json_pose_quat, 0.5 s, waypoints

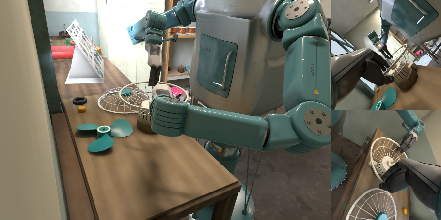R 331 -105 137, 1 -17 -98, 39 91 -15, 7, tips 14 35 125, 21 57 125, 4 58 125. L 407 96 131, -15 -61 -78, 29 73 -62, 27, tips 15 -26 125, 21 -68 125, 4 -68 125. Base. Camera 684 630 440, -44 -77 -46, -89 46 6
{"right": {"position": [0.331, -0.105, 0.137], "rotation": [0.024, 0.196, 0.977, -0.084], "gripper": 0.007, "thumb": [0.014, 0.035, 0.125], "index": [0.021, 0.057, 0.125], "middle": [0.004, 0.058, 0.125]}, "left": {"position": [0.407, 0.096, 0.131], "rotation": [0.021, -0.161, -0.930, 0.330], "gripper": 0.027, "thumb": [0.015, -0.026, 0.125], "index": [0.021, -0.068, 0.125], "middle": [0.004, -0.068, 0.125]}, "base": [0.000, 0.000, 0.000]}

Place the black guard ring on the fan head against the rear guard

{"right": {"gripper": 0.022, "thumb": [0.015, 0.028, 0.125], "index": [0.021, 0.065, 0.125], "middle": [0.004, 0.066, 0.125]}, "left": {"gripper": 0.028, "thumb": [0.015, -0.025, 0.125]}}
